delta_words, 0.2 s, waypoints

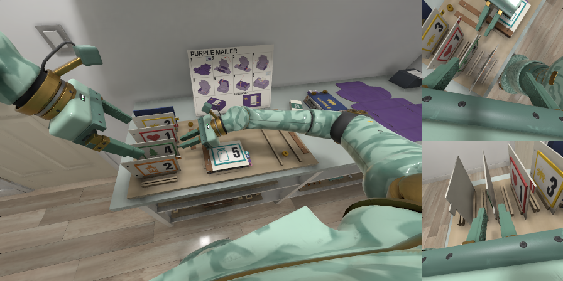R -96 394 311, -90 41 -14, -17 -4 98, 21. L -183 239 210, 40 88 24, 51 0 -86, 110. Base. Head -21 51. Camera 505, 0 78 63, 100 0 0

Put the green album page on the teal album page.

R left 21 down 9 near 4 tipnear 1 cw 1 tipright 1 L right 0 B500500500 E503500
